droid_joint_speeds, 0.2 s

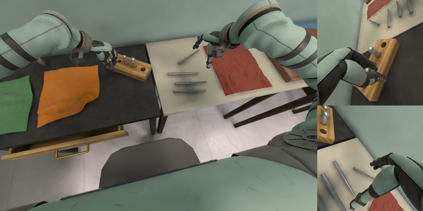R joints 36 74 -16 134 88 -97 78, 451 -260 945, 0 0 -100, 99 17 0, 81, tips 13 -10 103, 18 89 104, 3 90 105. L joints 71 53 -58 100 99 -65 13, 534 86 883, -2 0 -100, -46 89 1, 7, tips 13 -30 104, 20 -49 106, 5 -49 105. Torso joints 200. Base. Camera 149 -15 1295, 36 -11 -93, -21 -98 4

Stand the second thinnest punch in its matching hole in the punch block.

[0.00, 0.00, 0.00, 0.01, 0.00, 0.00, 0.00, 0.00, 0.000, 0.000, 0.000, 0.000, 0.000, 0.000, 0.000, 0.000, 0.000, 0.25, -0.53, 0.00, -0.97, 0.24, -0.10, -0.49, 1.00, 0.000, 0.000, 0.000, 0.000, 0.000, 0.000, 0.000, 0.000, 0.000, 0.000, 0.000, 0.000, 0.00]
